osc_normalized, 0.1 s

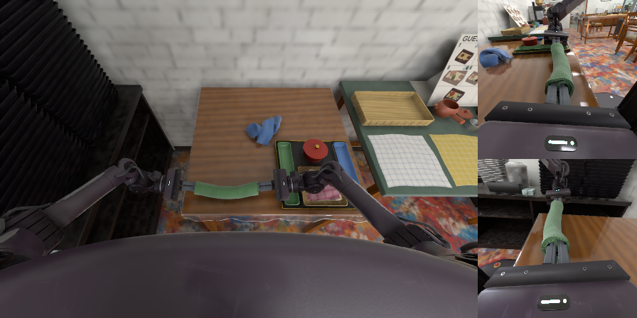R 389 -63 753, 0 97 -24, 99 3 14, 3. L 388 152 752, -1 -97 -23, -99 4 -14, 3. Base. Head 0 60. Camera 122 1 1433, 50 0 -87, 0 -100 0

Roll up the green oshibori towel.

[-0.028, 0.001, -0.016, -0.026, 0.063, -0.021, 0.93, -0.027, -0.001, -0.016, 0.032, 0.064, 0.018, 0.93, 0.000, 0.000, 0.000, 0.000, 0.000]
